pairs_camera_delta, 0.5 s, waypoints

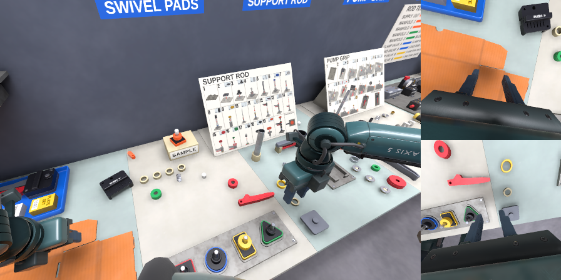R 220 145 498, 0 77 64, 91 -26 31, 35. L -339 234 433, -13 50 86, 93 -24 28, 52. Base. Camera 540, 0 -76 -65

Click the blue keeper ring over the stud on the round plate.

L: position x=-124 y=+19 z=-15 rotation rx=+0.0 ry=-11.9 rz=-9.7 | base forward=+0 left=+0 turn_left=+0.0
